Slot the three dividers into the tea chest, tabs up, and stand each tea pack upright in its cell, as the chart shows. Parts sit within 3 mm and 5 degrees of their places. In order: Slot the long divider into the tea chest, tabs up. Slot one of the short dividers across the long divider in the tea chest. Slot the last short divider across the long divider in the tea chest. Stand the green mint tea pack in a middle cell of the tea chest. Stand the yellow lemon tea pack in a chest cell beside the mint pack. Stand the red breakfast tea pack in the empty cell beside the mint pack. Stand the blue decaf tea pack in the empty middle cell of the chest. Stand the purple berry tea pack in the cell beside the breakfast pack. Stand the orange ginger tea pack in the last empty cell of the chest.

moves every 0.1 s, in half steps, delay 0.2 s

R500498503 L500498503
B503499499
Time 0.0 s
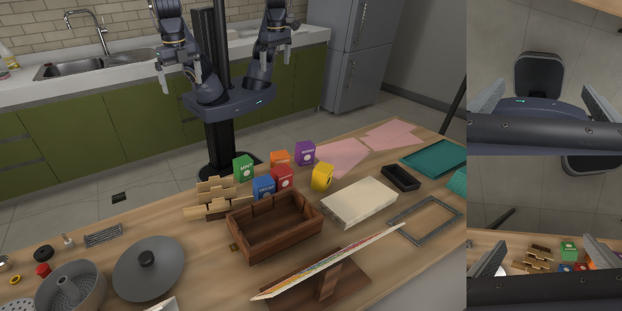C535 R454571449500600500582500557110e432504523 L537576501500600500418500443110e552503577

B512496495
B524492490
B536488485
B545486482
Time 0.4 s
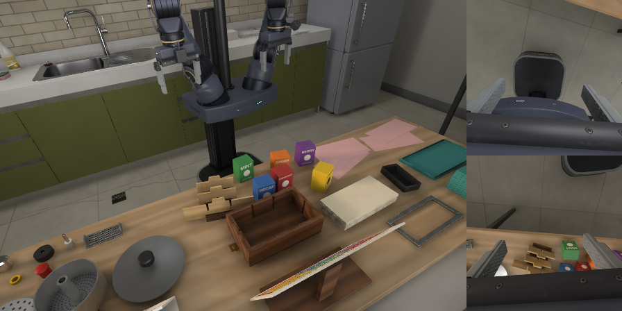C535 R453571445500600500583500555110e433504519 L537576496500600500417500445110e553503570

B553483478
B557481476
B560480475
B560480475
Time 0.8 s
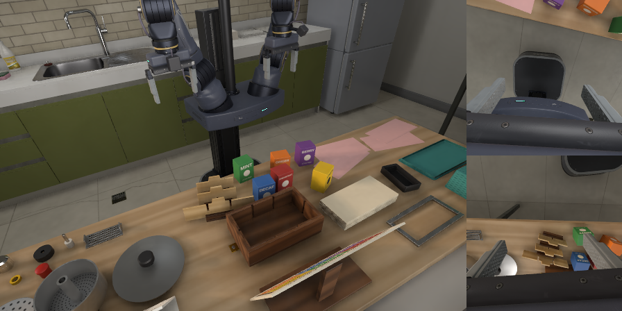C535 R451571424500600500587500550110e435504500 L538576470500600500413500450110e559503544

L501500502 B556482477
B550484479
B544486482
B535489486
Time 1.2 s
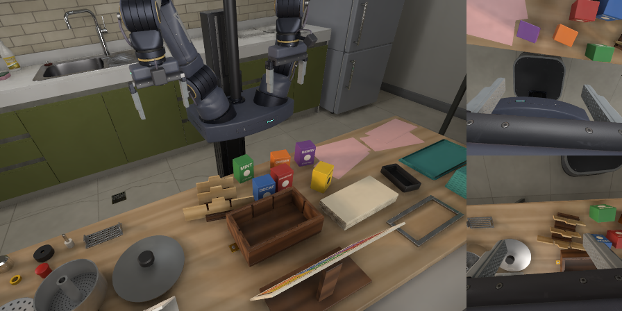C535 R448571404500600501590500544110e437504484 L537576444500600500410500455110e562503520

B523492491
B510496496
hold
hold
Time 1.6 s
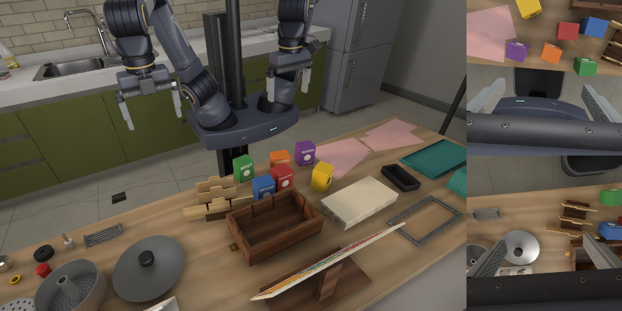C535 R445571392500600501591500541110e436504471 L536576429500600500409500459110e564503502

hold
hold
hold
hold
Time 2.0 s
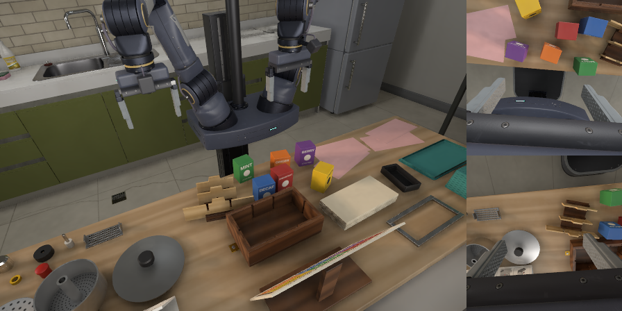C535 R445571393500600500591500541110e437504470 L536576429500600500409500459110e564503501

R516518498500484500460 L536500508
R530536492500468500460 L575502508
R537544489500464500460 L601504510
R534544489498464501500 L608504513
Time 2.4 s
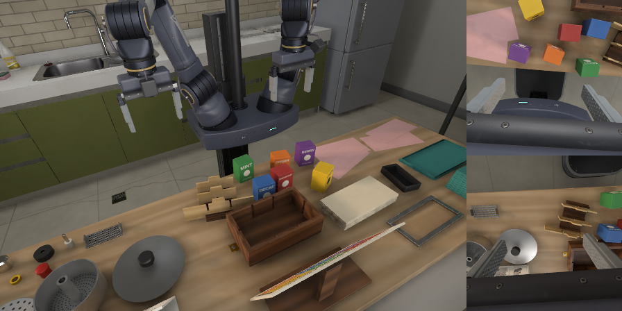C535 R447574392500600501588500548110e437504469 L541576430500600500409500459110e565503502

R533542490497464500460 L611504513
R533542490499462498460 L611504513
R534544489500462500460 L614504513
R534544489500464500460 L613504512
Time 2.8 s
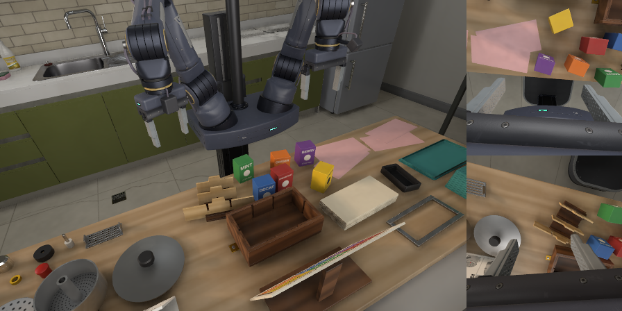C535 R455585388500600500568500573070e443504462 L567578432500600500409500459110e574503508

R534542489499464498500 L613504512
R533544490499464498500 L611504513
R533544490498464501500 L610504511
R533544490498464501500 L613504512
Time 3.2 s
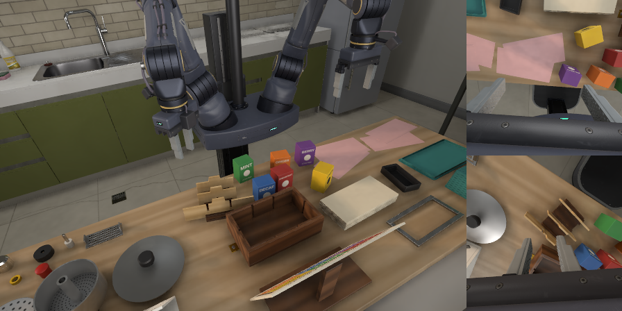C535 R462594386500600501548499587030e447505457 L589579434500600500409500459110e578504510

R534542489499464498500 L611504513
R531542488499464498500 L607504514
R533544490500462500500 L597504511
R533544490500464500500 L582504508
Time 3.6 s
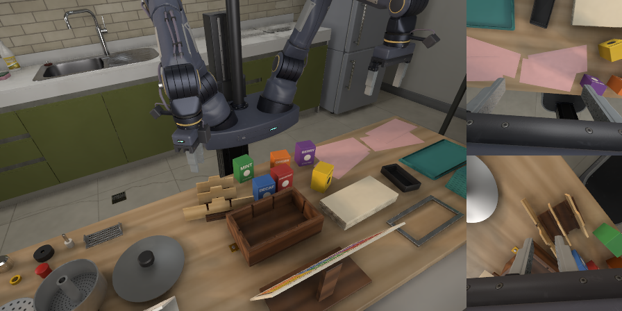C535 R470605383500600500519500598030e453507449 L616580436500600500409500459110e584507506

R533544487499464498500 L546502505
R531544488499464498500
R522546493500472500500
R515542496498484501500 L497498502
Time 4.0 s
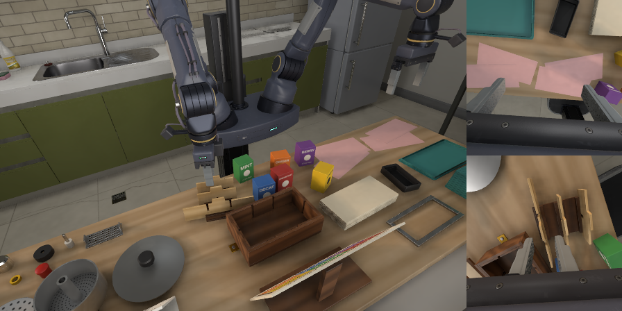C535 R476614380500600500495500600030e456510443 L627581437500600500409500459110e588509503

R507526500498492501500
R501508502499498498500
hold
hold
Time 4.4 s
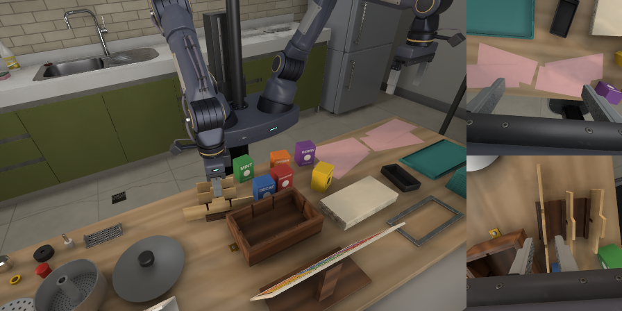C535 R479621379499600500483500599030e460513437 L627581437500600500409500459110e588509504

hold
hold
R498496501
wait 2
L500498503
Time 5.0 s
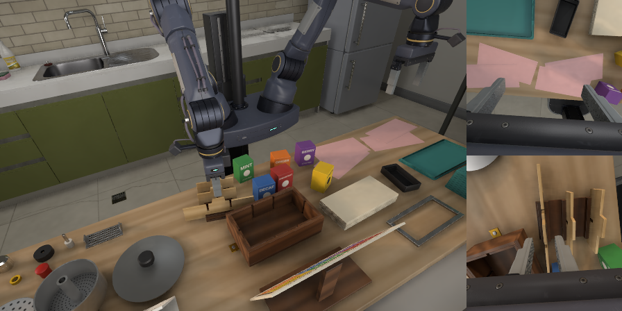C535 R479621379500600500484500599030e459513437 L627581437500600500409500459110e587509504

R500498503
hold
R500510503 L498498501
R498530501
R498548501501500502500 L498498501
R498558501
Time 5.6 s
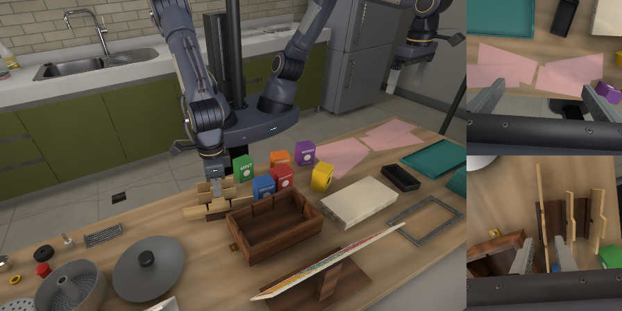C535 R479624379500600500484500599030e460514435 L627580437500600500409500459110e587509504

R498550501500500500470
R500530503
R500514503
hold
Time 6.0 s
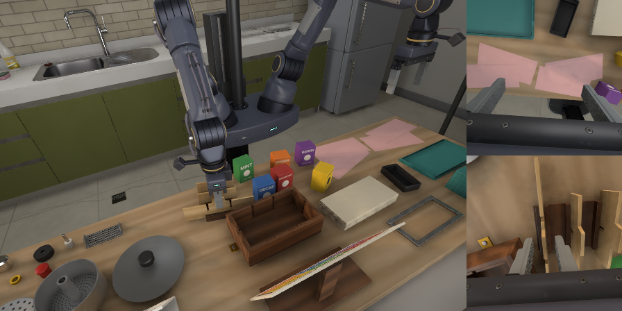C535 R479634379500600500484499599030e462518430 L627580437500600500409500459110e587509504

R498500501
hold
hold
hold
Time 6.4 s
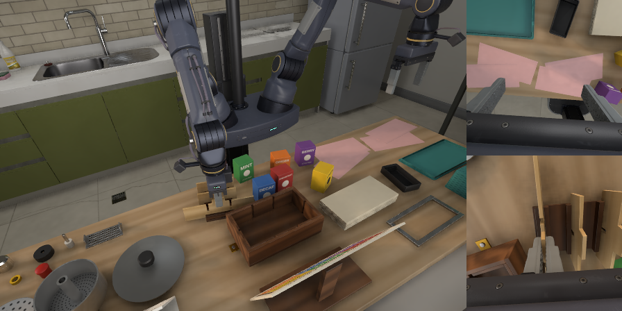C535 R479635379500600500484500599004e462518429 L627580437500600500409500459110e587509504

hold
R498472501
R500442500e495476529
R503416498e490470540
R509406488500496500500e488476537
R522420463500492500500e502494509
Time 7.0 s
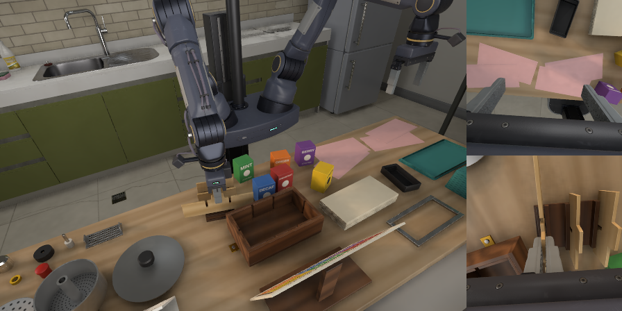C535 R479627379500600500483500599004e461514435 L627580437500600500409500459110e587509504

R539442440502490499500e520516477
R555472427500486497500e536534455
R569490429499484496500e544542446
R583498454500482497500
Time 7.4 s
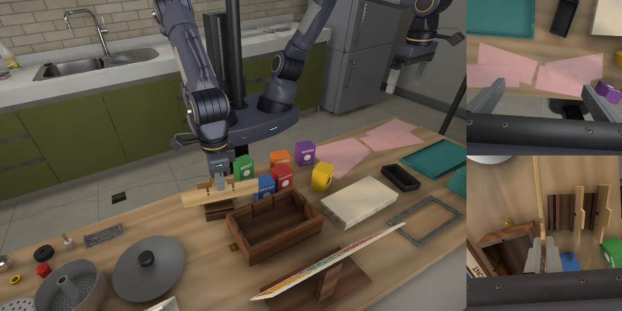C535 R484612371500600501479499598004e462514435 L627580437500600500409500459110e587509504

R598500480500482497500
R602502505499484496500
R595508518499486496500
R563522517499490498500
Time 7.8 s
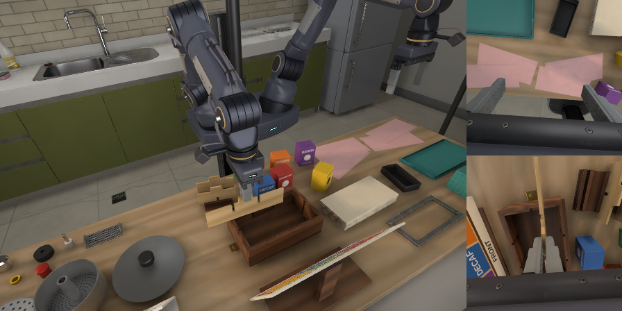C535 R502612360502600502466499594000e472522426 L627580437500600500409500459110e587509504

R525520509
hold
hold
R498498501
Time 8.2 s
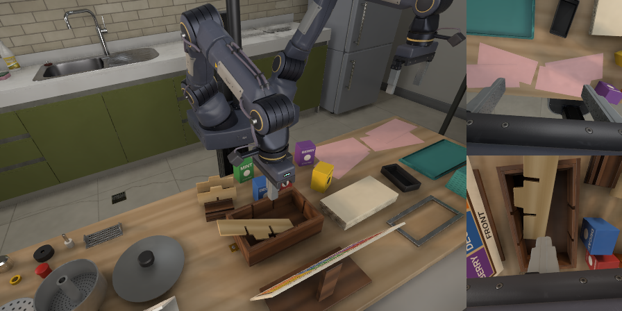C535 R516615363503600501459500591000e478525424 L627580437500600500409500459110e587509504

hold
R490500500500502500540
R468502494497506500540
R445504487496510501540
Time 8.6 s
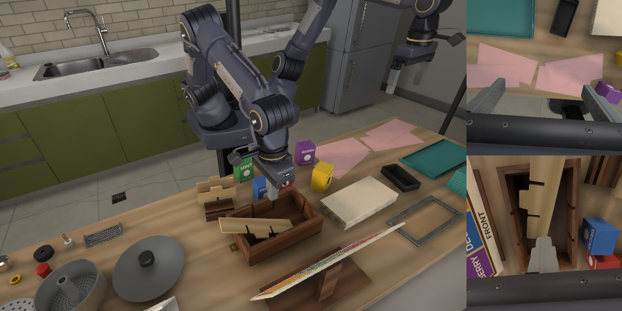C535 R515615363503600501460500591000e478524424 L627580437500600500409500459110e587509504

R425506482494514502540
R413506479493518500540
R409508480493518500540
R414508480494516502540
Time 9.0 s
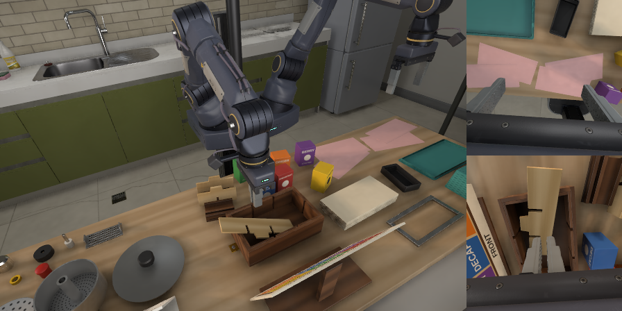C535 R503616359502600498467503594015e473523425 L627580437500600500409500459110e587509504

R429506484494514502532
R451502489496510501500
R479500496
R494498499
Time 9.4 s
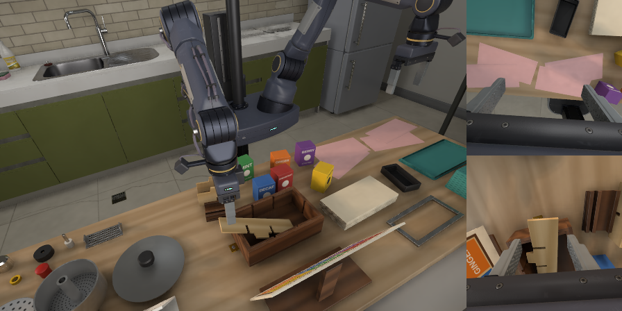C535 R486618355501600493478507597068e466522425 L627580437500600500409500459110e587509504

hold
hold
R498516501
R500536500500502500500
R502548499
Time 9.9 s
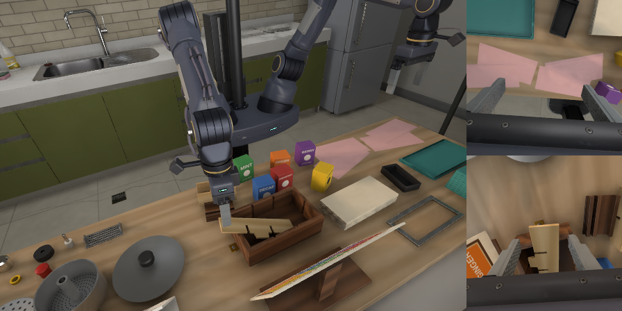C535 R485618355501600493479507598068e465522425 L627580437500600500409500459110e587509504

R500546500500500500460
R499534498500500500460
R500520500500500500460
R498508501
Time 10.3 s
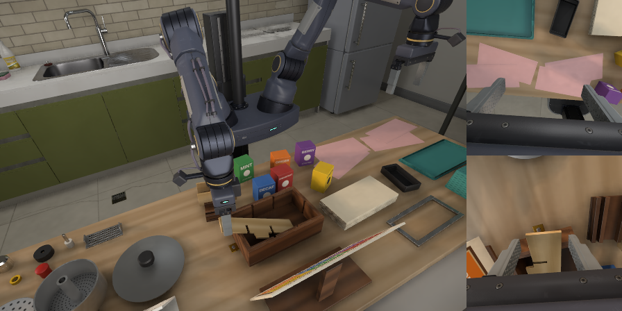C535 R485628354501600493480507598068e466526421 L627580437500600500409500459110e587509504

hold
R500498503499500498460
R500498503500500500490
R498498501500500500490
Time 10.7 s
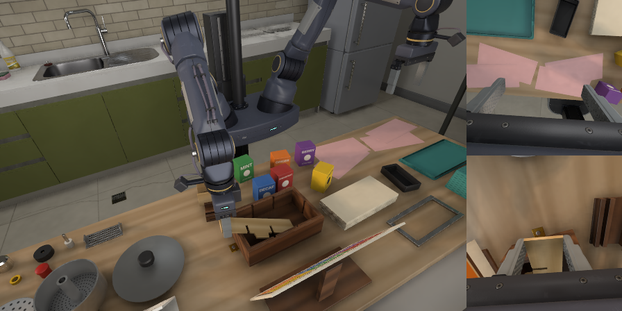C535 R485630354501600493480507598051e466527421 L627580437500600500409500459110e587509504

R500498500500500500490
hold
hold
hold
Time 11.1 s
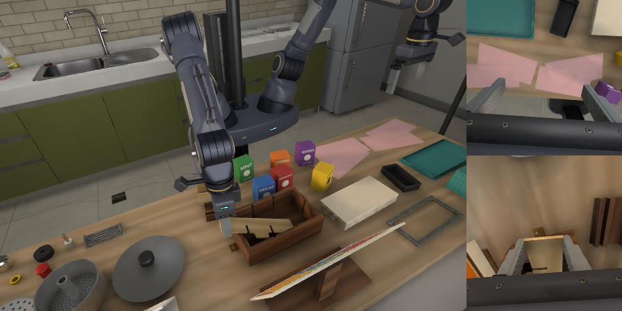C535 R485630354501600493480507598051e466527420 L627580437500600500409500459110e587509504

hold
R500478503 L474496490499508508460
R500456503 L449492476499516516460
R498436501 L439490474499520518460
R500422500 L438490472499520518500
R504416505499498498500e496472528 L441492472499518518460
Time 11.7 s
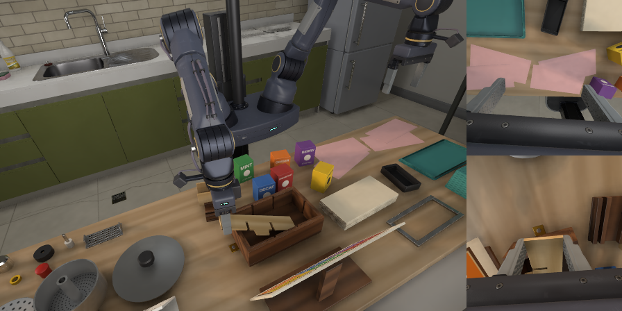C535 R485624354501600493480507598051e465523424 L620579433492600500406493466105e588509502

R507416510499494496500e494472532 L441492472499518518460
R521424517494486489500e482470536 L439492474499520518460
R534442527491478485500e472472536 L440492475499520518500
R543462533491474482500 L439490474497520520500
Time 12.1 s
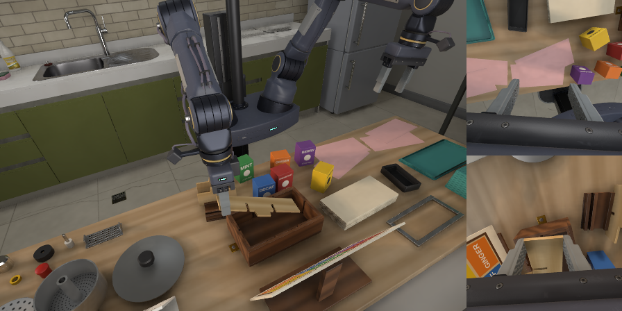C535 R486606355504600492477509597051e463517431 L607578427479598502404480480069e588511497

R547478535490472480500 L439490474499520521500
R546490533489472479500 L442490474499518518500
R547494535490470477500 L440490475499518518500
R546498537491470479500 L439490474499520518500
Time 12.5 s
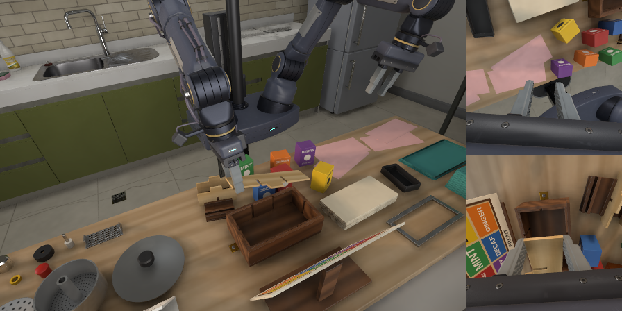C535 R496599362519597486460521589051e456512438 L594576421466594506406466495030e588514491

R544498537490472480500 L442490474499520518500
R542498535489472479500 L443490475499518518500
R546496537489472479500 L439490476499518518500
R546496537490472480500 L439492476499518518500
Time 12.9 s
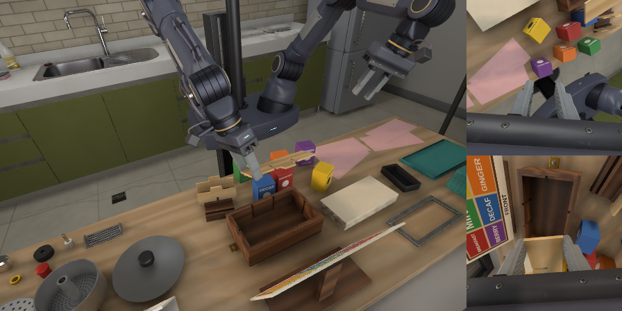C535 R506599369538591485446535577051e450511441 L581574415454588511412453509030e588518483

R544496537490470480500 L443496478499518518500
R544498537490470480500 L442504484498516517500
R545498539489472479500 L440512488498514514500
R545496541490472477500 L444522495499512511500
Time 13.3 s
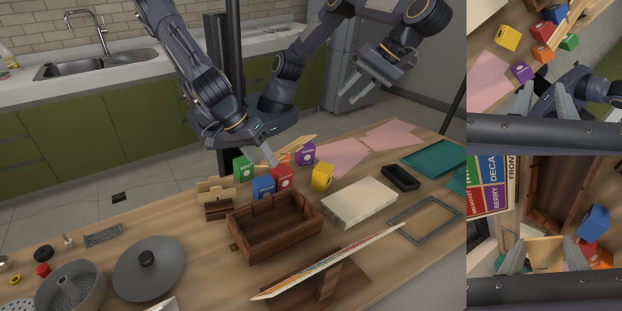C535 R515599376552584487438548562051e447511442 L570573410446582517420443519030e587521477

R543496540491472479500 L447530500499508508500
R545496539490470480500 L456534509501504504500
R543496540489470479500 L466534511
R542496541489472479500 L483520508
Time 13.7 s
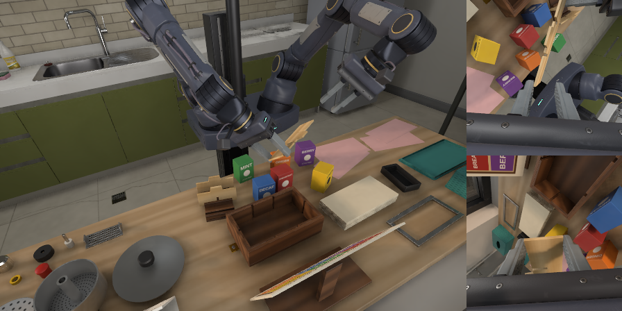C535 R526598385568573495435564542051e442515438 L556578409440577522428436527030e585523474

R539496538490474480500e476532465 L495506504498500501500
R525496523494484489500e479526473
R509498508499494496500e493514488
hold
